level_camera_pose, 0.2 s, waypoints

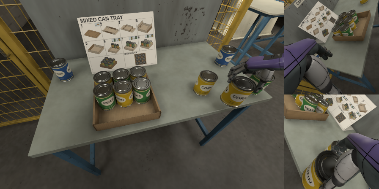R 393 342 341, 1 100 1, -76 0 65, 75, tips 14 1 126, 24 91 126, 6 91 125, -10 42 56. L -492 196 74, 0 100 0, -51 0 -86, 96, tips 15 10 124, 24 -104 125, 6 -105 126, -10 -40 66. Base. Head -14 50. Camera 1354, 0 77 64, 100 0 0
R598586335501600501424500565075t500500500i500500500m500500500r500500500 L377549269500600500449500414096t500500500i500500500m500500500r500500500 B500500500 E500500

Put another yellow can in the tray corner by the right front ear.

R588583327500600500421500561060t503537498i498478499m500480497 L377549268i499500500r500500499
